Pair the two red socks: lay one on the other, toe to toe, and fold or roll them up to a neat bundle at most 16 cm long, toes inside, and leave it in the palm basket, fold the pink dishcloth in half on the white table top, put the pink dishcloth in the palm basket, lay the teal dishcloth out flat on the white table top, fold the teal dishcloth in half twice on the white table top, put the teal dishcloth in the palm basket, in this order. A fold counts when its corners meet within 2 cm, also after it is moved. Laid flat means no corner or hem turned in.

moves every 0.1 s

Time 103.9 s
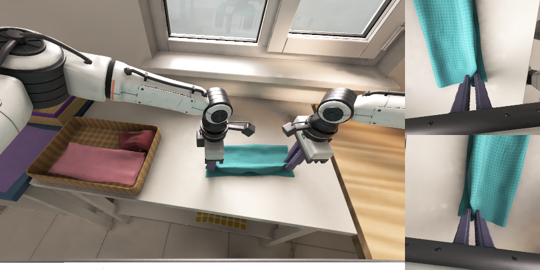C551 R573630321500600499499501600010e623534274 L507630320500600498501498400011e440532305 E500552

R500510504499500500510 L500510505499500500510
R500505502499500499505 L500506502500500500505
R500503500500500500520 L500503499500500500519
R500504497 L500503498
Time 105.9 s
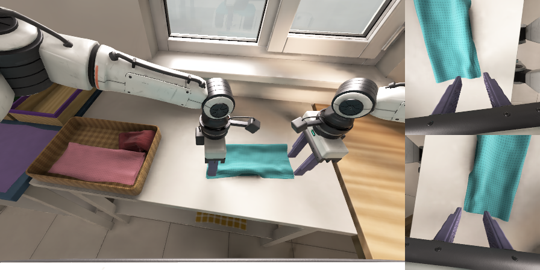C551 R573621317500600500499500600051e627532269 L507621316500600500502500400052e438526305 E500552

L500500500
L500500500500500500506
R500500501500505500500 L503500502500500499500
R500500502500512500500 L508500504500500497511
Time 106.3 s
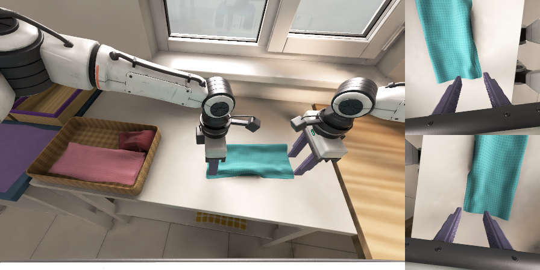C551 R573621317500600500505500600051e627532269 L508621317502600500502500400061e438526305 E500552

R500500504500521500500e497498504 L515501506500500495500
R499501505500529500500e497498505 L520501509500500493506
R499501505500534500500e498499503 L523501511500500491500
R499501505499536501500 L524501511501500490505
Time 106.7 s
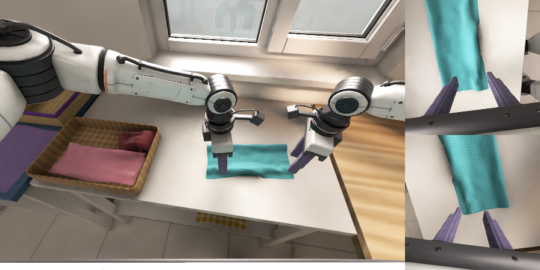C551 R572621319499600500548500588051e626531271 L517621321513599500502499400074e439529305 E500552

R499500506499536501500 L524501511501501490500
R500500505499536500500 L524500511500501490506
R500500505500536500500 L524500511500500490500
R499500506500537501500e499499502 L524501511500500491504e505509500
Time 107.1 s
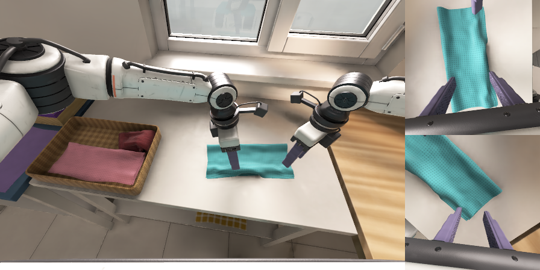C551 R572621322498600500587502549051e625532272 L527621326527596500501499400084e439534305 E500552

R499500506500537501500e497498504 L524501512501500491500
R500500505499535500500 L523501511501500491500
R499500504500529501500 L520500509500500492500
R499501503500523501500 L515500507500500494500
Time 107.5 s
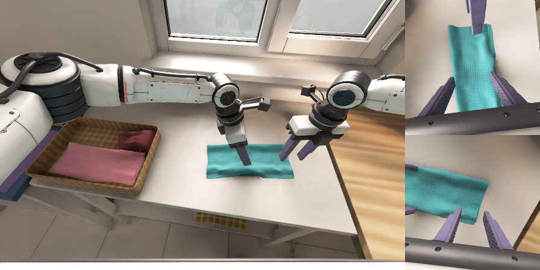C551 R572621324497600500600503507051e624532272 L536621330538593500500500400084e442539305 E500552

R500501502500513500500 L509500504500500496500
R500500501
hold
hold
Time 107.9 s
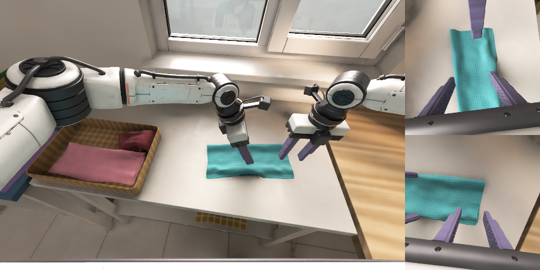C551 R572621324497600500600503496051e624532273 L538621331541591500500500400084e443541305 E500552

R500508500
R501516500
R501522499
R501525499
